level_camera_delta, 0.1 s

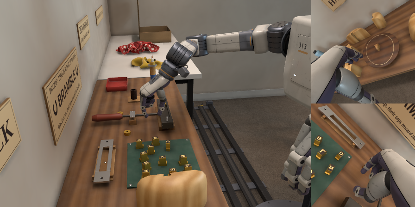R -24 443 883, 0 100 0, -97 0 -25, 18, tips 15 23 124, 15 70 126, 6 43 74, -10 40 66, -21 39 59. L 242 268 338, 0 100 0, 96 0 29, 96, tips 15 12 123, 21 -106 124, 4 -106 125, -13 -107 122, -28 -104 102. Base. Camera 539, -1 42 91, 100 3 0

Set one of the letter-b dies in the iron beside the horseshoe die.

R489500444500493500499t500500500i500501500m500500500r500500500l500500500 L500500500500500500500 B500500500
